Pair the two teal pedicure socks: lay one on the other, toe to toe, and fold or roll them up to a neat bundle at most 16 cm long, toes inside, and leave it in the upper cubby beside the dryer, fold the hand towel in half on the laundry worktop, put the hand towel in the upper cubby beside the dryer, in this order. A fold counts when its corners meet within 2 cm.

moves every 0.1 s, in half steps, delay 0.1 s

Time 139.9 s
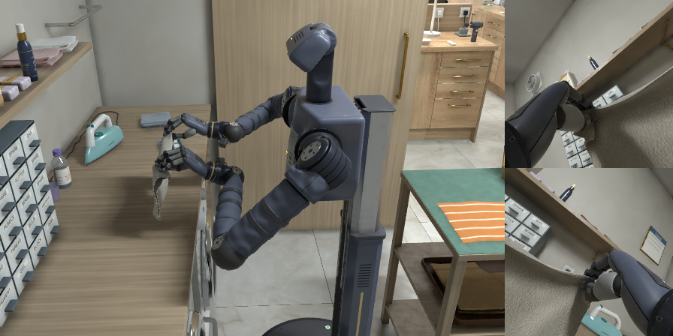C527 R427665631412546495454411498000t516541624i522556627m505555626r488544620l472549609e524665703 L430664572404525486525597504001t515459625i521442627m504443627r488456619l472451609e484691500

R500500498e514536488
Re528564474
Re536578464
Re536582456
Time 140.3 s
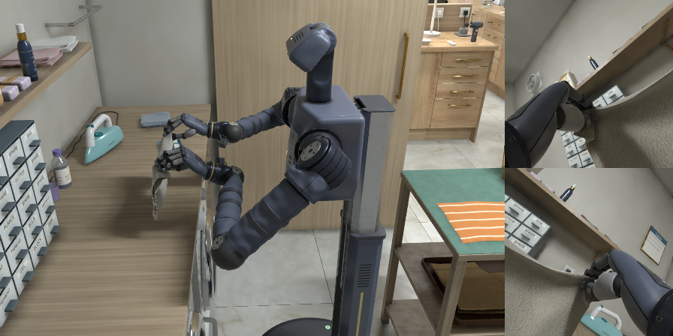C527 R427665631412547495453412498000t516541624i522556627m505555626r488544620l472549609e527672700 L430664572404525486525597504001t515459625i521442627m504443627r488456619l472451609e484691500

Re534584446
Re531582438
Re529578432
Re525572428
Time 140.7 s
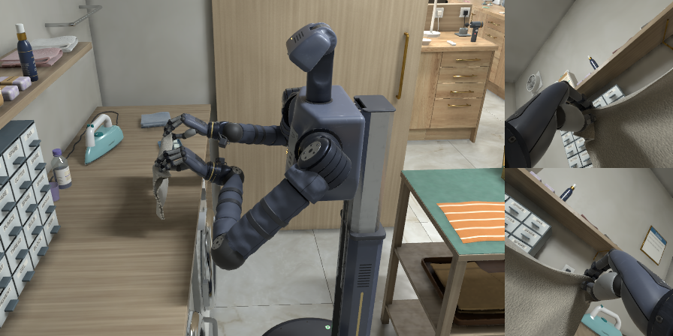C527 R427665631412547495453412498000t516541624i522556627m505555626r488544620l472549609e534690689 L430664572404525486525597504001t515459625i521442627m504443627r488456619l472451609e485691500

Re521564424
Re515558422
Re513550422
Re509544422
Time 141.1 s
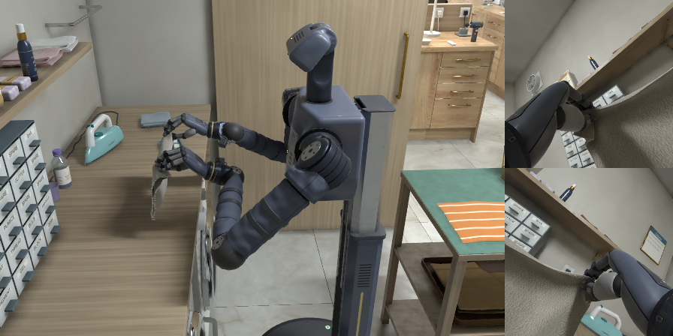C527 R427665631412547495453411499000t516541624i522556627m505555626r488544620l472549609e539707668 L430664572404525486525597504001t515459625i521442627m504443627r488456619l472451609e485690500

Re505540422
Re503534420
Re499528418
Re497524418
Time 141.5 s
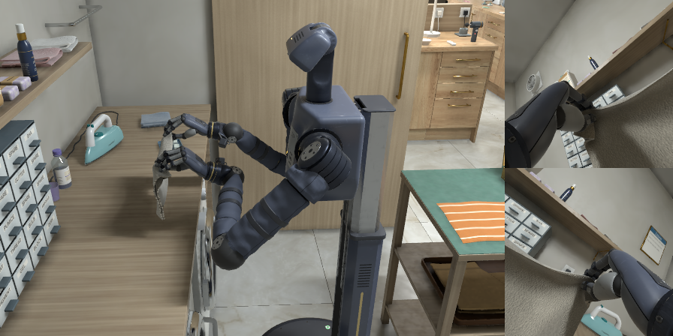C527 R427665631412546495454411499000t516541624i522556627m505555626r488544620l472549609e540713656 L430664572404525486525597504001t515459625i521442627m504443627r488456619l472451609e485691500

Re493520416
R500498502e491516414
Re491510424
hold
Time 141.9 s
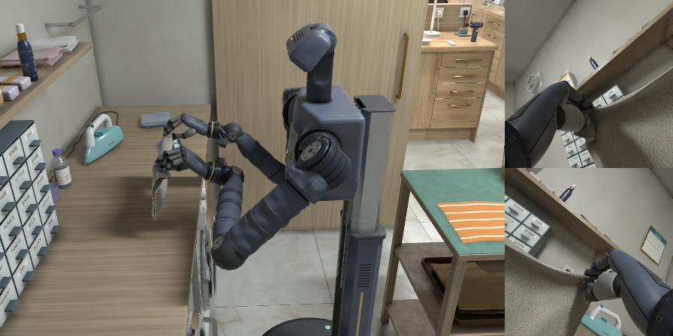C527 R427665631412546495454411499000t516541624i522556627m505555626r488544620l472549609e539717637 L430664572404525486525597504001t515459625i521442627m504443627r488456619l472451609e485691500

R502500500
hold
hold
hold
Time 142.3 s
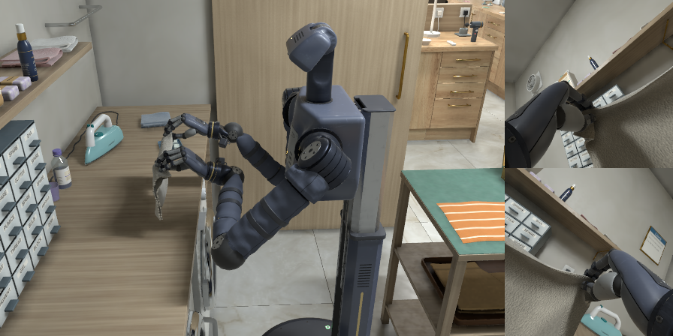C527 R427665631412546495454411499000t516541624i522556627m505555626r488544620l472549609e539718632 L430664573404525486525597504001t515459625i521442627m504443627r488456619l472451609e485690500

hold
B500500502
B499500507
B498500515
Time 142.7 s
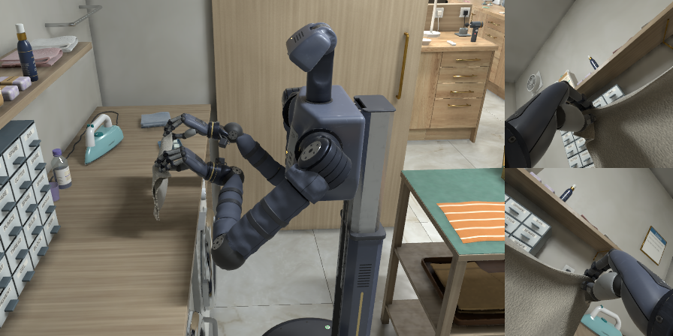C527 R427665631412546495454411498000t516541624i522556627m505555626r488544620l472549609e539718632 L430664572404525485525597504001t515459625i521442627m504443627r488456619l472451609e485690500

B498500523
R500498496 B497500530
B496500536
L500500498 B496500542
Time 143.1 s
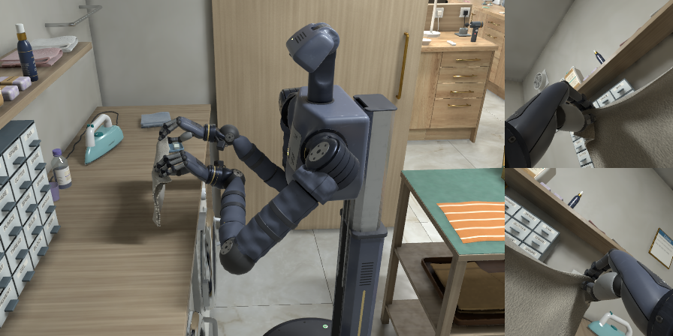C527 R424665620412546488454411495000t516541624i522556627m505555626r488544620l472549609e536718631 L432665562406525478524597506001t515459625i521442627m504443627r488456619l472451609e490690496

L502498498 B495500548
B494500554
B494500559
R502498498 L502500498 B493500564
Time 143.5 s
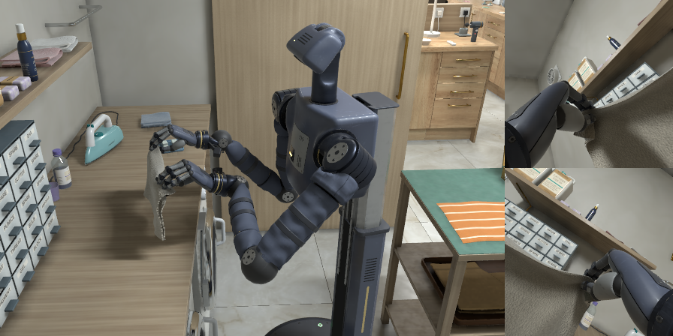C527 R420665599415546475455411488000t516541624i522556627m505555626r488543620l472549609e530718627 L437664543410525464523597509001t515459625i521442627m504443627r488456619l472451609e504690487

R500500498 B493500569
B492499573
L501498498500498500500 B492499576
B492499578
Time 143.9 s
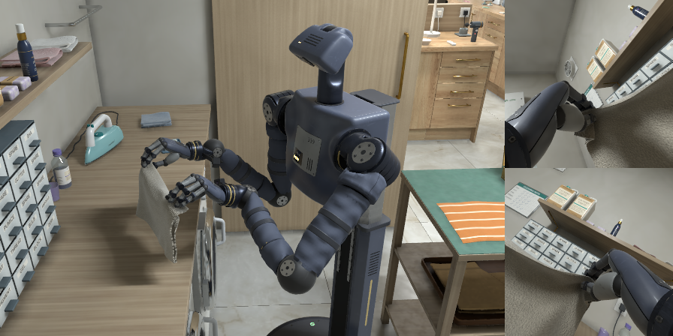C527 R421665565424546455459411477000t516541624i522556627m505555626r488543620l472549609e520718618 L451664515422525443520597515001t515459625i521442627m504443627r488456619l472451609e533691476

B492499580
B491499582
L502500501 B491499583
R503498500 B491499583
